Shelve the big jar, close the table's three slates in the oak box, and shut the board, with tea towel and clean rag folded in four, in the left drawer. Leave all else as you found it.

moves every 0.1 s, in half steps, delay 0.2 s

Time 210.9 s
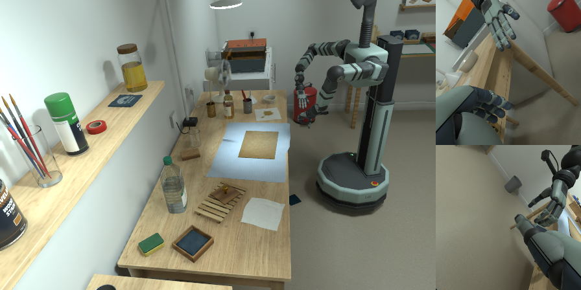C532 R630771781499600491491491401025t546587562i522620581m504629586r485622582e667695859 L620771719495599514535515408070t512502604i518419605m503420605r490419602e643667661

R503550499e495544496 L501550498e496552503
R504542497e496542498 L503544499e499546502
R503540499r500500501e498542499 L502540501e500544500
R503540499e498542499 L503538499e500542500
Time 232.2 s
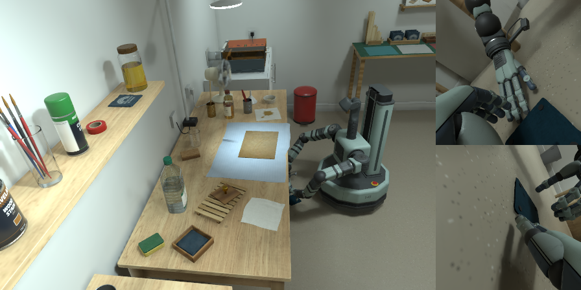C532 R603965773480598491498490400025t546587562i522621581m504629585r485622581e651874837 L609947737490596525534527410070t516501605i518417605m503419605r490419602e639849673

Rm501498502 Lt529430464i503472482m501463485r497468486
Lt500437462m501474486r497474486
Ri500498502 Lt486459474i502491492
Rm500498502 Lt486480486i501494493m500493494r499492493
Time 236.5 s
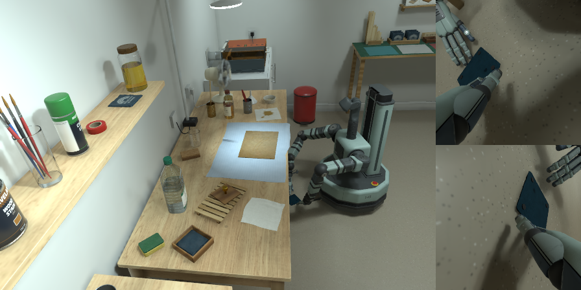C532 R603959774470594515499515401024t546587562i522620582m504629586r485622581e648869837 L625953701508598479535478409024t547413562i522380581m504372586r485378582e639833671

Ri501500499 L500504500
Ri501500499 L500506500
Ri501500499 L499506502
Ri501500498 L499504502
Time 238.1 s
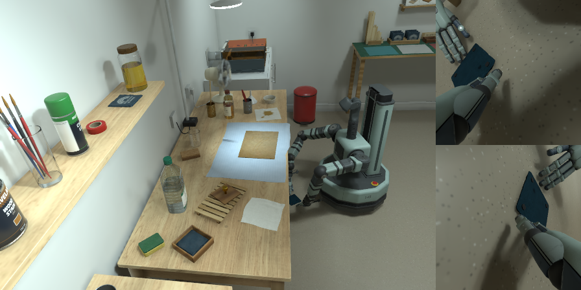C532 R603959774470594515499515401024t546587562i522620581m504628586r485622581e648869837 L625957702508598480535479409024t547413562i522380581m504371585r485378582e638837672

Rm501502495
Ri500501499m500501498
Ri500499501m499499502
Ri501500500m499498504
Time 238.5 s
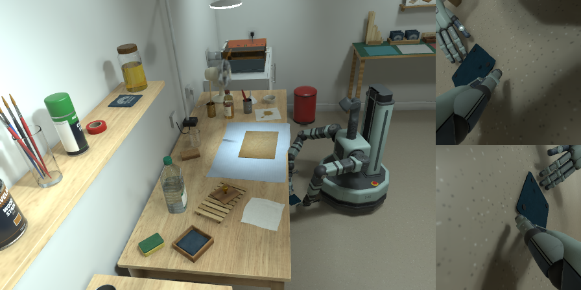C532 R603959774470594515499515401025t546587562i522621581m504630583r485622581e648869837 L625956702508598480535478409024t547413562i522380581m504371585r485378582e638837672

hold
Ri501500499 L499500502
Ri500499500m500500501
L500500504
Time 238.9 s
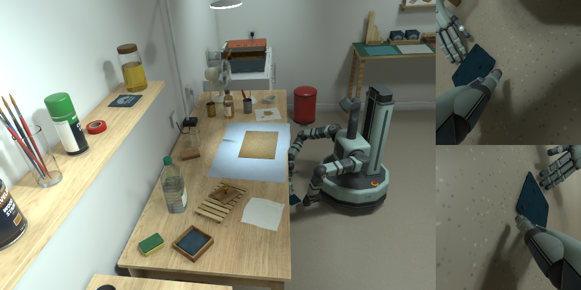C532 R603959774470594515499515401025t546587562i523622580m504629585r485622581e648869837 L625956702508598480535478409024t547413562i522380581m504371585r485378582e638837672

Ri500499501 L500500504
R500500500m500500499 L498500504
Rm500501499 L498500504
L497500505
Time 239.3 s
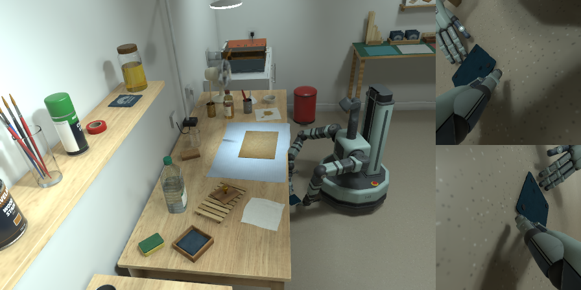C532 R603959774470594515499515401025t546587562i523621581m504629586r485622581e648869837 L625957703508598480535478409024t547413562i522380581m504371586r485378582e638837673

Ri500499501m500499501 L497500505
R500500500m500499501 L498500504
Ri500499502m500498502 L498500504
Ri500500501m500499500 L498500504
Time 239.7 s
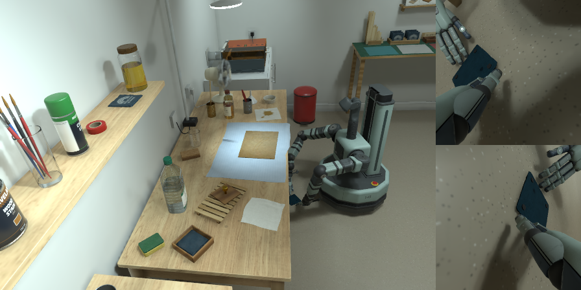C532 R603959774470594515499515401025t546587562i523620581m504630585r485622581e648869837 L624957704508598480535478409024t547413562i522380581m504371586r485378582e638837673

L498500504
Ri499500500m500499501
Ri500499501 L500500504
Ri500499500m500500501 L500500504
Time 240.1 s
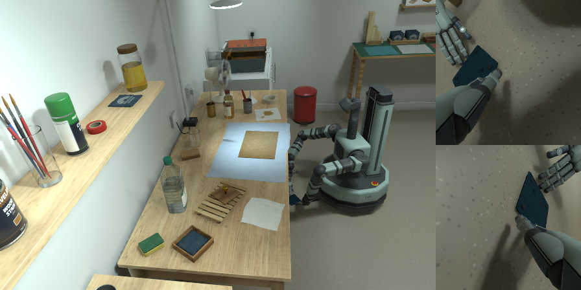C532 R603959774470594515499515401025t546587562i523621581m503629585r485622581e648869837 L624957705508598480535478409024t547413562i522380581m504371586r485378582e638837674

R500502500i500500499 L498500504
Ri500499500 L498500504
Ri500499502 L498500504
L498500504
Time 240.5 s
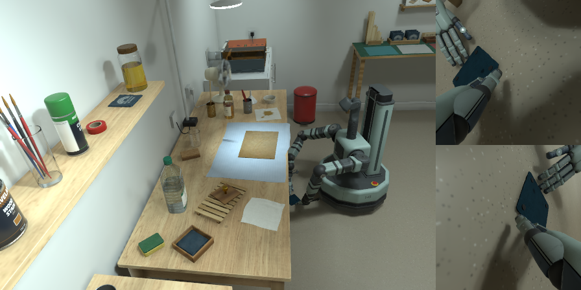C532 R603959774470594514499515401025t546587562i522621580m503629585r485622581e648869837 L624957706508598480535478409024t547413562i522380581m504371586r485378582e638838674

Rm501500500 L498500504
Ri500499501 L500500504
Rm501500500 L500500504m499499499
L498500504
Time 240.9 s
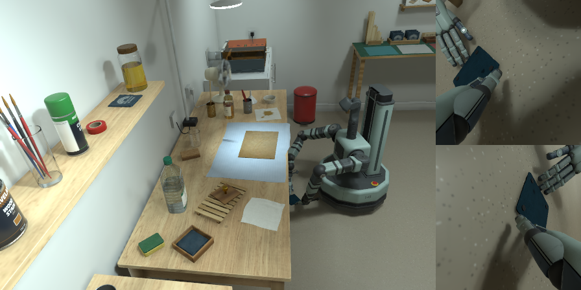C532 R603959774470594514499514401025t546587562i522621581m503629586r485622581e648869837 L623957706508598480535478409024t547413562i522380581m504372587r485378582e638838675

hold
Ri500498501 Lm499498498
Lm499498497
Lm499497497
Ri501498502 L501500503498500499500m499497496
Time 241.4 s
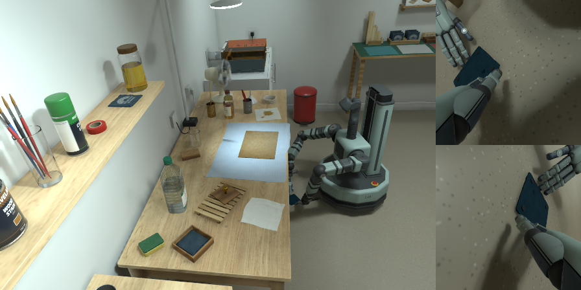C532 R603959774470594514499514401025t546587562i522620581m503629586r485622581e648869837 L623956706508598480535479409023t547413562i522380581m504373587r485378582e638838675

Ri501499502 L500500504
Ri501498503m502500499 L497500505498500499500
L497500505m500497495
Ri500498502 L497498505
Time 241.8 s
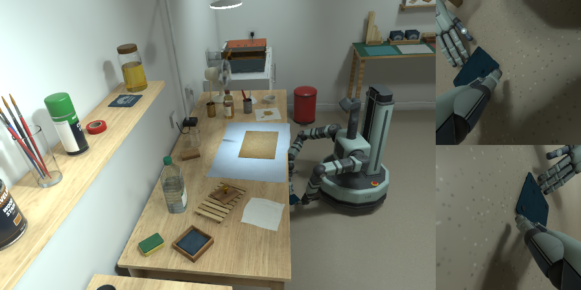C532 R603959774470594514498514401024t546587562i523620581m503629586r485622581e648869837 L623956707508598480535478409023t547413562i522380581m504373588r485378582e638837675

Ri500499502m501499500 L499496506500500500500m499496494
Rm501499501 L500496504m499495493
Ri500499501 L498494504502500501500m499495492
Ri500498502m502501500 L498494504m500495492
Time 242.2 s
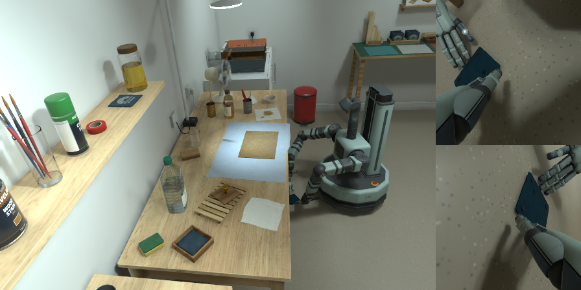C532 R603959774470594514498514401024t546587562i522620582m504628585r485622581e648869837 L623956707508598480535479409023t547413562i522380581m503374589r485378582e638837675

Rm502500500 L498494504504500502500m500495491
Ri500499500m502500501 L498492504
Rm502500500 L498492504504500502500m501494490
Ri501500500 L498492504
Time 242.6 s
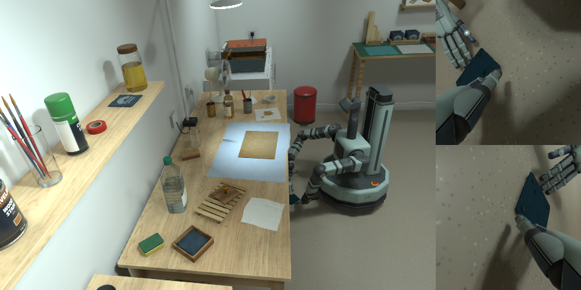C532 R603959774470594514498514401024t546587562i522620582m504628586r485622581e648869837 L623955707507598481536480409023t547413562i522380581m503374587r485378582e638836674

Rm502502498 L498494504504500502500
Lm501492489
L500496504m501494493
Lm501492490
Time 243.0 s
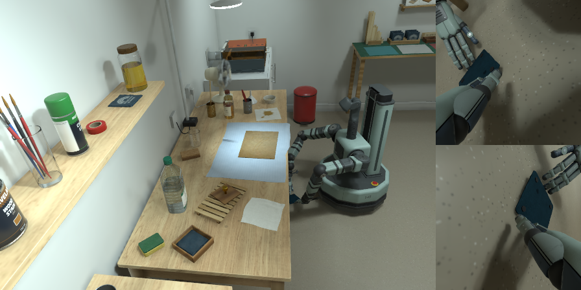C532 R603959775470594514498514401024t546587562i523620582m504628586r485622581e648869837 L623954707507598483536481409024t547413562i522380581m504373585r485378582e638836674

Lm500495495
Rm501502498
Lm500496496
Rm501502497 L497494507504502502500
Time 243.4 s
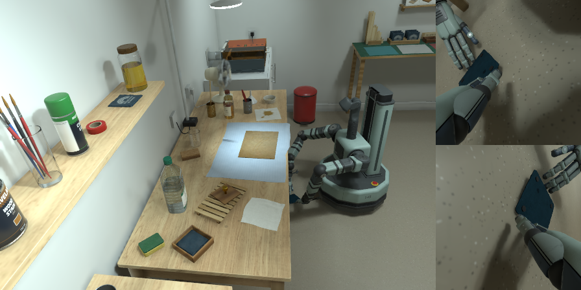C532 R603959775470594514498514401024t546587562i523620582m504628586r485622581e648869838 L623954707507598483536482409024t547413562i522380581m504372585r485378582e638836673

Rm501503496 L497490507507502503500m500493492
Rm501502497 L497488507511500505500m500493493
L496486509511500505500
L497486512513500504500m500495494
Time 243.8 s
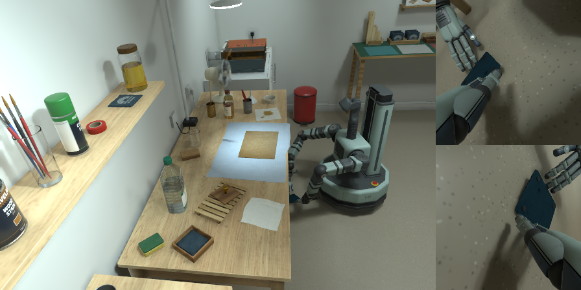C532 R602959775470594514498514401024t546587562i522620582m504628587r485622581e648869838 L623953707505599487536486408024t547413562i522380581m504372586r485378582e638836671

Rm502503496 L497486512513500504500
Ri500501500 L497488507511500505500m500500499
Rm501503495 L496488509509500504500m500499499
Rm501502497 L497490510510500503500
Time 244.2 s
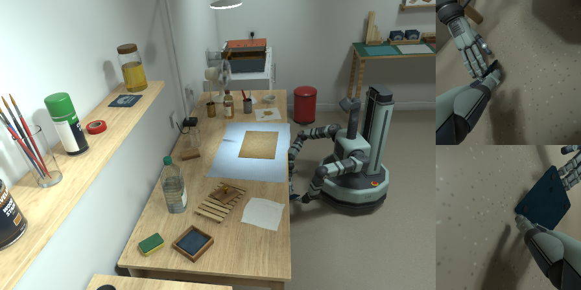C532 R603959774470594514498514401025t546587562i522620582m504629586r485622581e648869837 L622950710502600495536495407026t547413562i522380581m504368581r485378582e639836668

Ri501501499m501502496 L497492510512500503500
Rm501501496 L496492509511500505500m500502502
Ri501501499m501502495 L496492509509500504500m500502503
Ri501500500 L497492510509500504500m500502503
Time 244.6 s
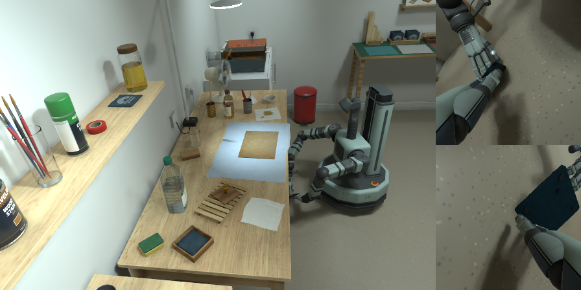C532 R603959774470594514498514401026t546587562i522622580m504630584r485622581e648869837 L621949712499600503536503407026t547413562i522380581m504368582r485378582e640837665

Ri501499501m501500498 L497494512509500504500m500501501
L497494512509500504500m500501501
Ri501499501m500499502 L495494511507500503500m500503503
Ri501500500m499499504 L495496511508500502500m500499498
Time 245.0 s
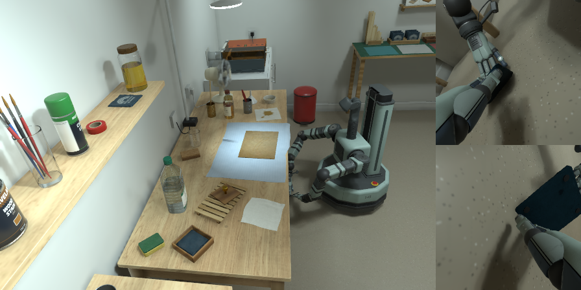C532 R603959774471594514498515401026t546587562i522622580m505630581r485622581e648869837 L620947715496599510536510407024t547413562i522380581m504372587r485378582e641839664

Ri501499500 L497496512508500502500m500497496
Rm499498504 L497496510507500503500m500496493
Ri501498501 L497496505m500496493
Lm500497494
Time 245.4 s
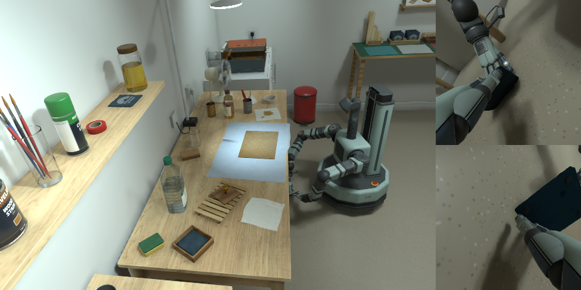C532 R603959774471594514499514401026t546587562i522621580m503630584r485622581e648869837 L619946717494599515536516408023t547413562i522380581m504373588r485378582e641840663

Ri502500500
Lm500496494
Lm500495494
Ri501500501 Lm500499500
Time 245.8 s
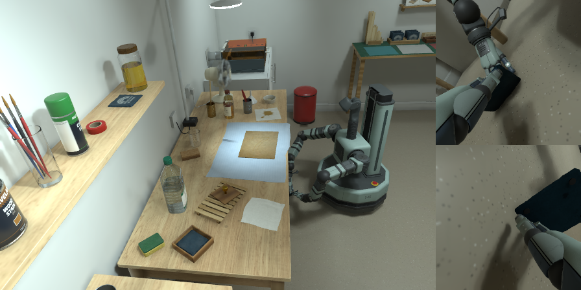C532 R603959774470594514499514401025t546587562i523621580m503630585r485622581e648869837 L619946718494599515536517408025t547413562i522380581m504370583r485378582e641841663

Rm501499501 Lm500501503
Ri501499502 Lm500503505
Ri501497503 L499500502m500504505
Rm501498502 L499500506
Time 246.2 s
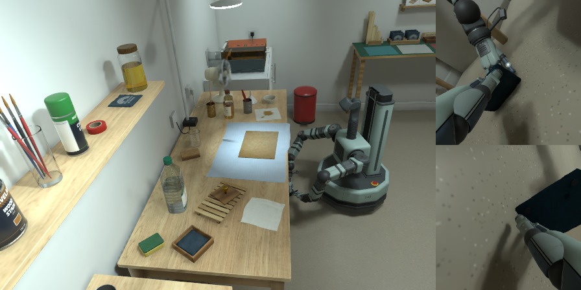C532 R603959774470594514499515401025t546587562i523621581m503630585r485622581e648869837 L619946718494599516536517408025t547413562i522380581m504369583r485378582e641841663

L498500508
Ri500498502 L497500510
Ri500498503 L496500509m500499500
L496500509
